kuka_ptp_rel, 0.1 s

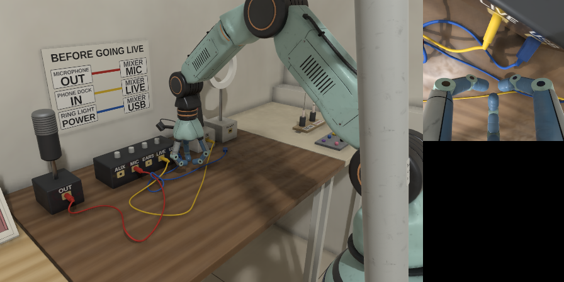R joints 2 30 89 0 51 91, 522 -23 36, -1 0 -100, -6 -100 0, 18, tips 0 -17 132, 15 8 132, -15 8 132. Torso joints 157. Base. Camera -166 620 493, 63 -68 -38, -73 -68 0

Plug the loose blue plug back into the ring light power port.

PTP_REL {A1 0.01, A2 0.06, A3 -0.14, A4 0.13, A5 0.18, A6 0.06}
GRIP(18.2)
